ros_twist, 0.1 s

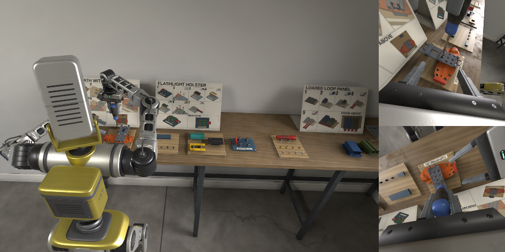R 499 32 189, 0 0 -100, 9 100 0, 29. L 477 104 87, 23 -79 -57, -96 -28 0, 80. Base. Camera -571 -389 916, 80 0 -60, 3 -100 4

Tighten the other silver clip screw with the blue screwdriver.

right_twist: {linear: {x: -0.001, y: 0.008, z: -0.023}, angular: {x: -0.03, y: 0.01, z: 0.05}}
right_gripper: {position: 0.020}
left_twist: {linear: {x: 0.000, y: 0.000, z: 0.000}, angular: {x: 0.00, y: 0.00, z: 0.00}}
left_gripper: {position: 0.080}
cmd_vel: {linear: {x: 0.000, y: 0.000}, angular: {z: 0.00}}
